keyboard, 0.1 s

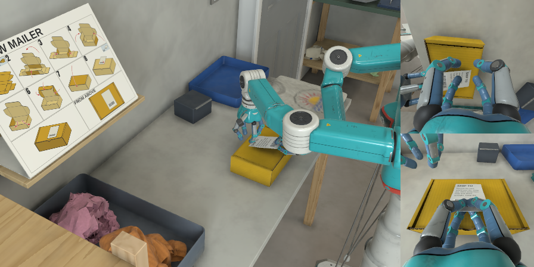R 287 962 1261, -79 37 48, 59 66 46, 1, tips 0 -7 123, 8 0 123, 0 8 123, -8 0 123. L 172 912 1233, 0 100 -2, -95 0 -31, 36, tips 0 24 123, 24 0 123, 0 -25 123, -24 0 123. Base. Camera 1868, 1 59 81, 100 -1 0

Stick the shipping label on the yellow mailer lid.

R> f1 l1 x1 index -1 0 0
